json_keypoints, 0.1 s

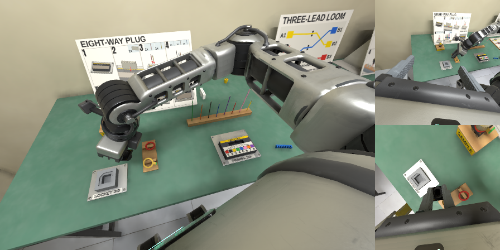R 368 39 91, 21 29 -94, 78 -63 -2, 22. L 207 334 387, 72 -47 -51, -58 -81 -8, 110. Base. Head -29 50. Camera 107 -37 447, 56 -31 -77, -48 -88 0
{"right": {"points": [343.4, 4.7, 203.2, 352.0, 52.4, 91.5, 384.7, 25.8, 90.6]}, "left": {"points": [120.2, 390.8, 447.6, 169.0, 281.7, 381.6, 244.7, 386.9, 391.7]}, "base": [0.0, 0.0, 0.000], "head": [-0.500, 0.881]}

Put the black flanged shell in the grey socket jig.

{"right": {"points": [330.9, 22.5, 185.9, 347.9, 89.2, 87.2, 366.2, 81.1, 86.8]}, "left": {"points": [120.3, 390.6, 447.6, 169.1, 281.6, 381.7, 244.8, 386.8, 391.8]}, "base": [-0.1, 0.0, 0.000], "head": [-0.498, 0.880]}
